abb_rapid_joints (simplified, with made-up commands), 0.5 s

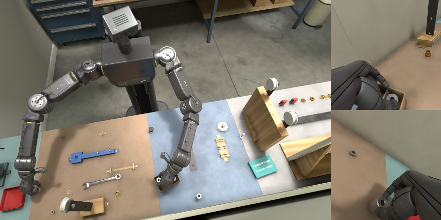R joints 88 63 -108 53 84 -36 24, 599 -600 39, 2 -5 -100, 90 -44 4, 10, tips 13 24 105, 13 56 105, 6 37 55, -8 34 49, -18 34 44. L joints 64 19 -52 57 78 -58 6, 670 52 68, -18 -43 -88, -91 42 -1, 15, tips 13 -20 104, 13 -59 105, 6 -37 59, -8 -34 53, -18 -33 47. Torso joints 700. Base. Camera 830 108 1098, -48 4 -88, 17 98 -5
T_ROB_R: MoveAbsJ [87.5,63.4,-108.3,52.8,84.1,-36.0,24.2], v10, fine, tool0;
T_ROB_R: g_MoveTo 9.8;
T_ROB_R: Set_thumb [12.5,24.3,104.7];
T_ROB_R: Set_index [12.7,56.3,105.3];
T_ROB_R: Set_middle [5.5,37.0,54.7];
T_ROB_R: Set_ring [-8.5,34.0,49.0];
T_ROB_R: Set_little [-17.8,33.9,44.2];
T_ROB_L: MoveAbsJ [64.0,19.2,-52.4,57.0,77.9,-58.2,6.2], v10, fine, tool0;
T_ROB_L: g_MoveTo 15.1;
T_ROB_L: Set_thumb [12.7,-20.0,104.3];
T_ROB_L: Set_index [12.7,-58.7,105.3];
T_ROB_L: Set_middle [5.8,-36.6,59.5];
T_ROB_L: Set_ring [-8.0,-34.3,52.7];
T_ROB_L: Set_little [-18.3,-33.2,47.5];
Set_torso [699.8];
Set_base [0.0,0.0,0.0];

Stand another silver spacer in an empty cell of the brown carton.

T_ROB_R: MoveAbsJ [87.7,63.7,-108.4,53.3,83.7,-36.1,24.6], v10, fine, tool0;
T_ROB_R: g_MoveTo 0.0;
T_ROB_R: Set_thumb [12.7,32.3,102.7];
T_ROB_R: Set_index [13.7,48.6,103.4];
T_ROB_R: Set_middle [5.5,37.0,54.6];
T_ROB_R: Set_ring [-8.6,35.1,47.9];
T_ROB_R: Set_little [-17.6,34.1,43.8];
T_ROB_L: MoveAbsJ [64.4,19.3,-52.2,57.2,78.0,-58.8,6.5], v10, fine, tool0;
T_ROB_L: g_MoveTo 15.0;
T_ROB_L: Set_thumb [13.0,-20.3,104.4];
T_ROB_L: Set_index [12.7,-58.2,105.2];
T_ROB_L: Set_middle [4.8,-36.6,61.8];
T_ROB_L: Set_ring [-8.0,-34.2,54.9];
T_ROB_L: Set_little [-17.3,-33.2,49.5];
